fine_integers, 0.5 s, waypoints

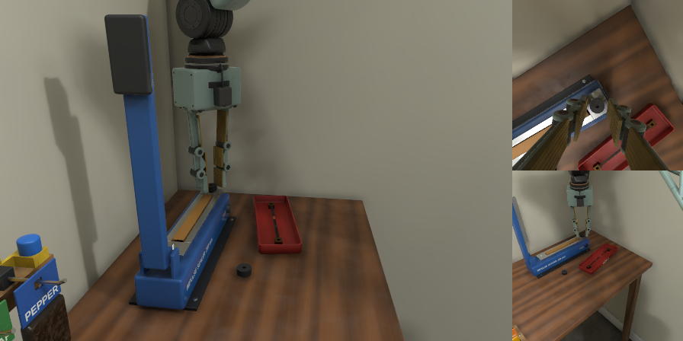R 905 -351 102, 0 0 -100, -63 -78 0, 36. Camera 692 451 400, 13 -94 -32, -99 -14 1
90533,-35062,10166,29567,-10526,-56,3640

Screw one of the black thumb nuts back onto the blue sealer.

90552,-35039,10185,29753,-9999,-48,1956
